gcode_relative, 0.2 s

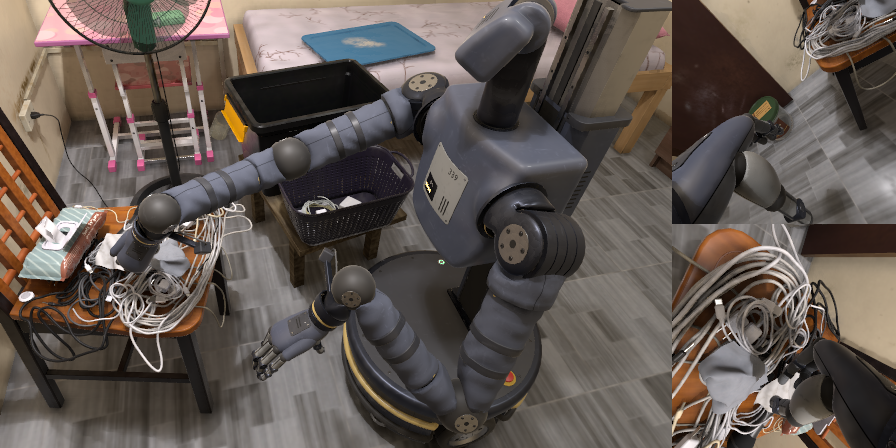R 720 -150 535, 7 -79 -61, 64 50 -59, 7, tips 15 31 124, 16 63 126, 6 43 74, -10 41 66, -21 39 60. L 456 160 515, 0 0 -100, -100 0 0, 96, tips 15 12 123, 21 -106 124, 4 -106 125, -13 -107 122, -28 -104 102. Camera 540 626 1317, -23 -69 -69, -96 26 6

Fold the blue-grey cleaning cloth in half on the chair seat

T1 G91 G1 X0.8 Y2.1 Z-11.2 A-0.5 B0.5 C1.0 S7.1
